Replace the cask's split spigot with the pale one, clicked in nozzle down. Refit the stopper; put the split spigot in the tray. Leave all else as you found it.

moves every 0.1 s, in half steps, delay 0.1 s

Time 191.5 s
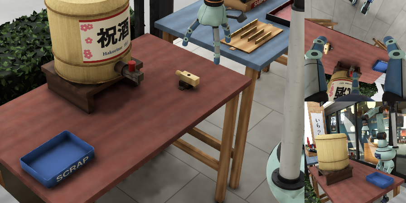C537 R544675559500600500422500437142t500418647i571541647m429541647e613584514

hold
B501502500
B504507500
B508514500
B511521500
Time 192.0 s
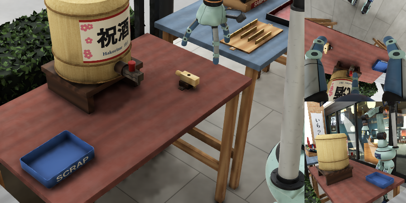C537 R541675559500600500422500437142t500418647i571541647m429541647e610584513

B514527500
B516531500
B517533500
B517533500
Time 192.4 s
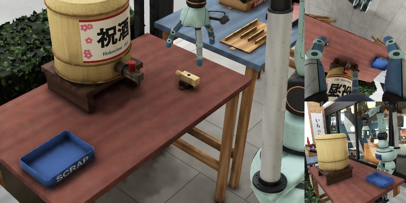C537 R526675556500600500422500437142t500418647i571541647m429541647e596584510

B516532500
B515530500
B513525501
B510519501
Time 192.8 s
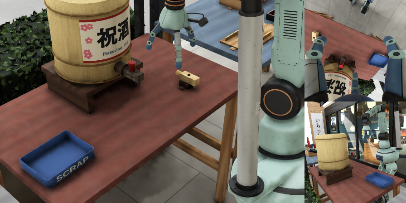C537 R511675552500600500422500437142t500418647i571541647m429541647e581584507

B506512500
hold
hold
hold
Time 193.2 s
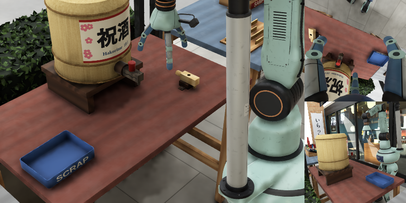C537 R508675552500600500422500437142t500418647i571541647m429541647e578584507

hold
hold
R488508514500498500500t500504500i496498500m504498500
R480518530t500512500i490494500m510494500
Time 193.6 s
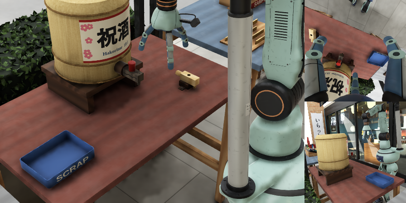C537 R508676553500600500423500436142t500419647i570540647m430540647e577584508

R468528549500496500500i490494500m510494500
R460534560500494500500t500510499i491495499m509495499
R454538568500492500500t500506500i491495500m509495500
R451540574502492501500t500505500i490495500m510495500
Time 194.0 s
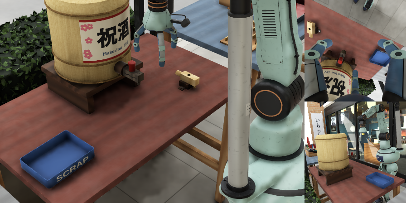C537 R501682563500600500425500434119t500432647i558534647m442534647e568586514

R450542575502494501500t500505500i490494500m510494500
R450544575502494501500t500507500i490494500m510494500
R450544571502492501500t500508500i490494500m510494500
R454544567502492501500t500508500i490494500m510494500
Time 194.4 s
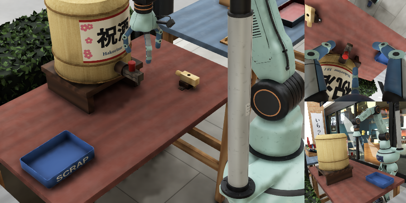C537 R488692581501600500429500429093t500441647i545526647m455526647e550596530

R463544555t500508500i491495500m509495500
R473544540502496501500t500508500i496498500m504498500
R481546524t500509500i497498500m503498500
R487548516t500510500
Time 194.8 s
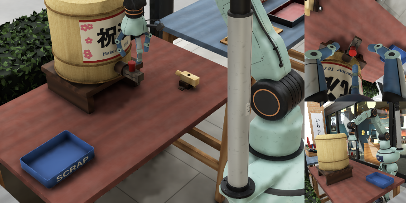C537 R482702590501600500432500427075t500451647i538522647m462522647e542604538

R490542511t500507499i487493497m513493497
R494534508t500504500i499499500m501499500
R496518503t500510498i490494497m510494497
Rt500501500i505503501m495503501
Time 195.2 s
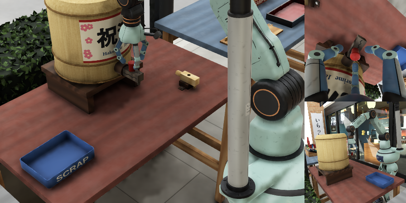C537 R480710592501600500432501427059t500460646i531518646m469518646e539607541

hold
R500500500t500496501
R499502502t500505501i495497501m505497501
R495514502t500511500i490494500m510494500
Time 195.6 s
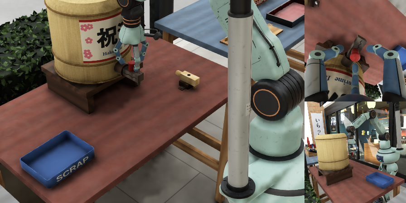C537 R480710592500600500432501427063t500460647i534520647m466520647e539607541

R490522502499498502500t500512500i490494500m511494500
R493516501t500512500i489494500m511494500
Rt500512500i489494500m511494500
Rt500512500i489494500m511494500
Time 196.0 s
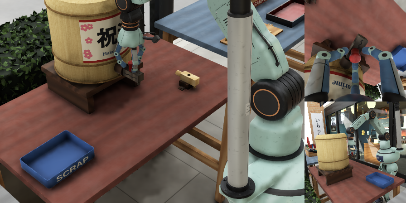C537 R479713592500600500432500426032t500476647i521512647m479512647e538609542

Rt500503499i496497498m504497498
Rt500510495i487492493m513492493
Rt500518491i478487486m523487486
Rt500523488i473485482m528484482
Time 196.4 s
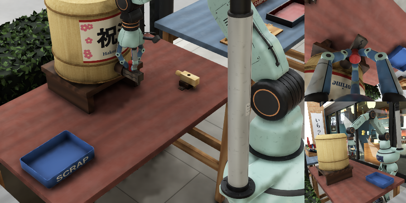C537 R479713592500600500432500426019t500482645i515508645m485508645e538609542

hold
hold
R500498500m526485481
R500482500
R500464500
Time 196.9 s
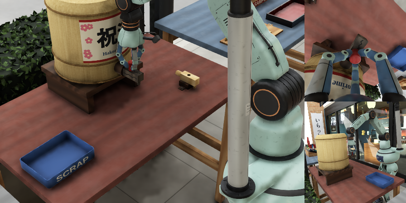C537 R479712592500600500432500426018t500483645i515508645m486508646e538608541

R500456500
R499456493
R500466466
R498480434
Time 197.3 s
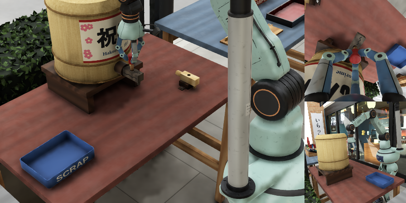C537 R479704592499600500432500426018t500483645i515508645m486508646e540606539

R498498409
R499514398
R499542405498500499500
R500566421
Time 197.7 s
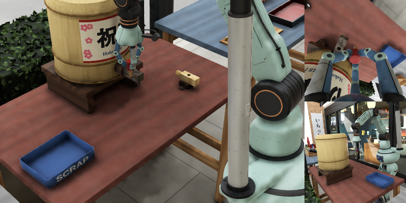C537 R479703574499600501432500426018t500483645i515508645m486508646e543600531

R499588450
R500602473
R500610487
R502608492
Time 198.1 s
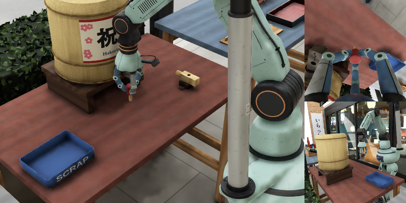C537 R479724561500600500432500426018t500483645i515508645m486509646e535605531

R500596496
R500586496
R501566498
R501548498
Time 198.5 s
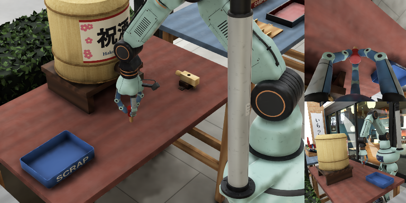C537 R479745560500600499432500426018t500483645i515508645m486509646e527614536

R500532500m526484481
R500522500
hold
R500502500
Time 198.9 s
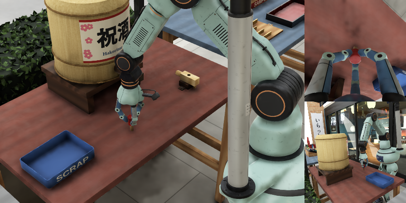C537 R479751560500600500432500426018t500483645i515508645m486508646e525617537

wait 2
R500502500t500516492i479489488m520487487
R500504500t500506498i493496497m507495497
Rt500499500i501500500m499500500
Rt500497500i503501500m497502500
Rt500495500i504502500m496502500
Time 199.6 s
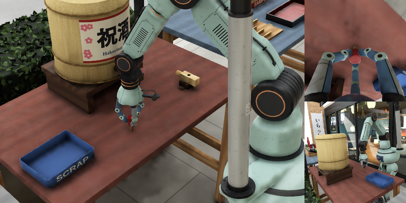C537 R479751560500600500432500426021t500481646i516509646m484509646e524617538

Rt500482500i515509500m484509500
Rt500474500i523514500m476514500
R500496500t500480500i519512500m481511500
R500480500i511507500
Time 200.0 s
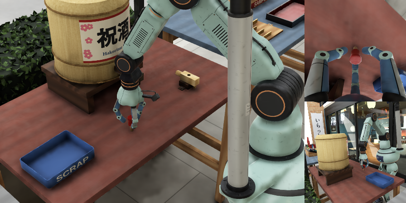C537 R479751560500600500432500426061t500460646i533519646m467519647e524617538

R500462500m496502500
R502446501
R506438505
R515436514503500504500
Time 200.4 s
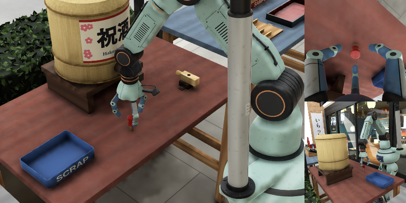C537 R479742560500600500432500426075t500455646i539523646m461523646e530611535

R526438524506500505500
R540442536509500509500
R548444547512500511500
R542448553511500513500
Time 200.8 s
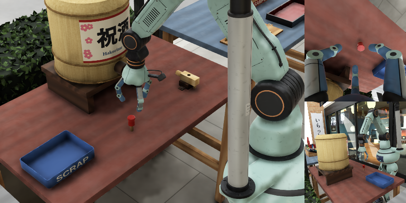C537 R484731566495600504432499426075t500455646i539523646m461523646e538604533

R529454553510500512500
R501468555508500506500
R474484554
R457496552
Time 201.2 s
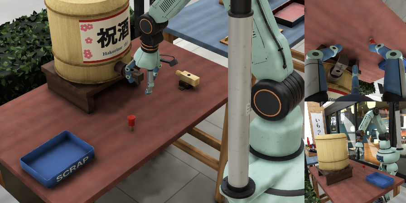C537 R489720579487598511432500426075t500455646i539523646m461523646e546599533

R454498546
R462500534
R472500524
R485500512
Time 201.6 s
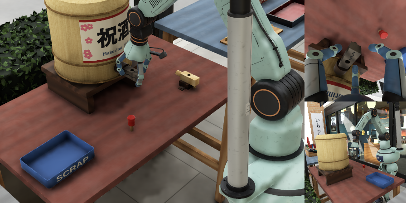C537 R480720588487599511432500426075t500455646i539523646m461523646e541604538

hold
hold
hold
R500504500t500511500i490494500m510494500
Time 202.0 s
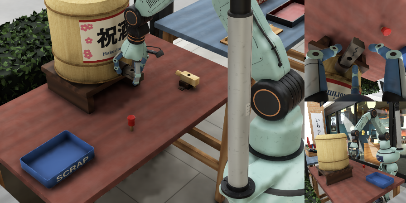C537 R479720589487599512432500426075t500455646i539523646m461523646e541605538

R503506499499502502500
Rt500511500i490494500m510494500
Rt500511500i490494500m510494500
Rt500511500i490494500m510494500
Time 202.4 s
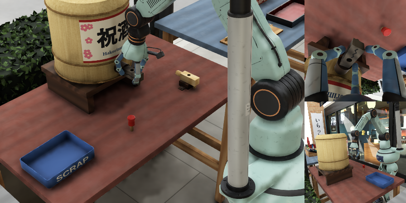C537 R479721589487598511432499427052t500467646i529517646m470517647e541605538

Rt500502500i490494500m510494500
R498502499t500497500i490494500m511494500
Rt500508498i495497498m507496497
Rt500523491i482489489m519488488
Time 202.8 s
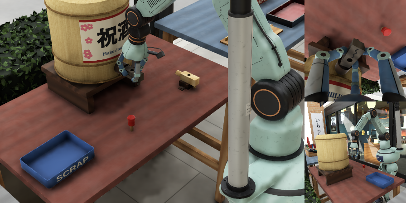C537 R479721589487598511432499427035t500468647i519511647m481511647e541605538

Rt500535483i472482478m528482477
Rt500538479i471480475m528479475
R499498497t500538479i479478481m520478481
R504498493t500536480i484478483m515477484
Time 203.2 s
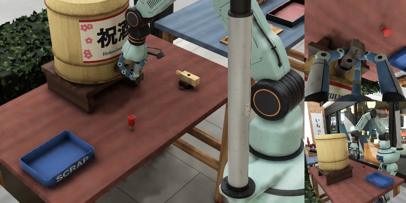C537 R479721589487598512432499427020t500471646i506511641m494511640e541605538

R510498489i485477484
R515498483i486477484m515476484
R521498477
R525496477i487476485m513476485
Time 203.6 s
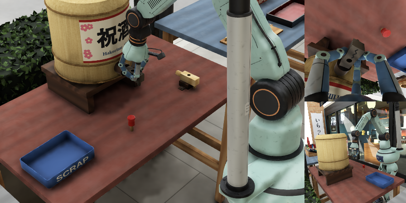C537 R481721587487598512432499427020t500471646i506510641m494510641e542603536

R530500473
R539502468496500498500t500537479i489475485m511475485
R548508464490500497500
R560524479486502497500i490475486m510475486
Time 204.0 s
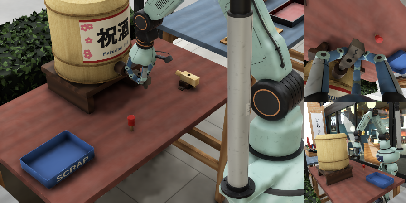C537 R487721581487599511432499427019t500471646i506510641m494510641e546600534

R567542501480502494500t500538479i491475486m509474487
R566558525479502493500
R564570542479502493500t500538478i493474486m507474487
R561572547480500494500
